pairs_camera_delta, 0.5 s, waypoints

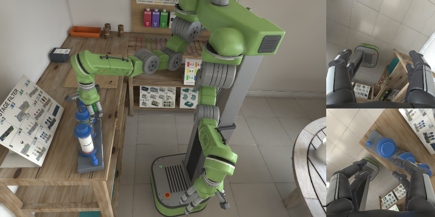R -320 22 901, -17 72 67, -73 -55 40, 60, tips 18 -38 147, 18 38 147, -18 37 147, -18 -38 147. L 142 329 755, -8 73 68, -91 22 -34, 126, tips 18 74 147, 18 -74 147, -18 -74 147, -18 74 147. Base. Camera 965, 8 -73 -68

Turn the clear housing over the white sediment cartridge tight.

R: position x=+2 y=-1 z=-1 rotation rx=+0.0 ry=-0.7 rz=-0.7 grip=+1 thumb thumb_x=+0 thumb_y=+0 thumb_z=+0 index index_x=+0 index_y=+0 index_z=+0 middle middle_x=+0 middle_y=+0 middle_z=+0 ring ring_x=+0 ring_y=+0 ring_z=+0 | L: position x=+0 y=+0 z=+0 | base forward=+0 left=+0 turn_left=+0.0
